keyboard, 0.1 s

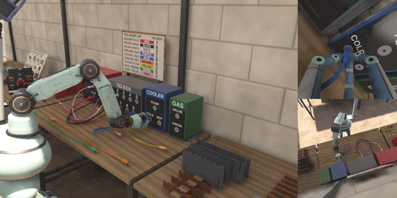R -8 719 1634, 67 27 69, 72 -48 -51, 12, tips 0 -21 145, 15 2 143, 3 6 142. Base. Camera 782, 0 33 94, 100 -1 0

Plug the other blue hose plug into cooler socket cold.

> d1 w1 z20 middle 0 0 1
